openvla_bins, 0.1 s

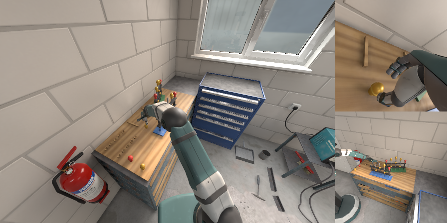R -190 86 955, 0 76 65, -48 -57 66, 46, tips 15 16 124, 24 77 125, 6 77 125. Base. Head -3 41. Camera 782, 0 -76 -65

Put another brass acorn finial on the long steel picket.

127 134 134 128 128 129 123 128 128 128 128 128 128 128 128 128 128 128 128 128 128
